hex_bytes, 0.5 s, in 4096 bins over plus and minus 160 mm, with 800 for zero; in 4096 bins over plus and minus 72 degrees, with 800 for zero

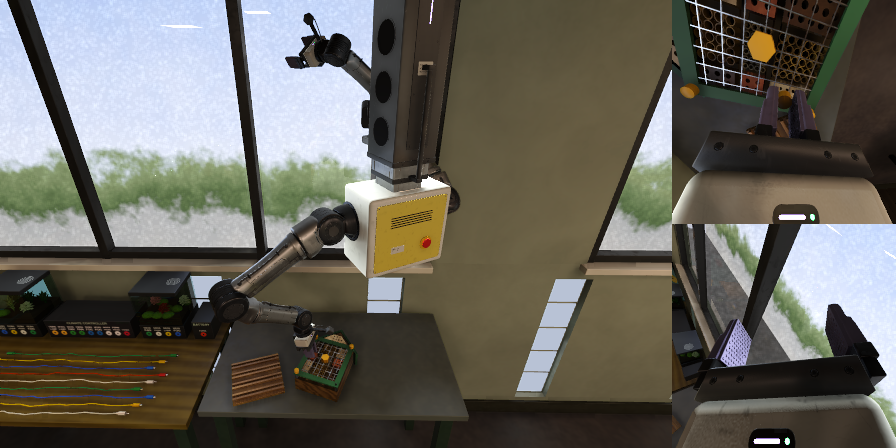R -130 -22 1303, -78 1 62, 50 -59 63, 94. L -103 1036 954, 21 98 -6, -27 0 -96, 17. Base. Camera 1189, 0 44 90, 100 0 0

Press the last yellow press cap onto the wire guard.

800800800800800800000C94ABC973800800800FFF800800800
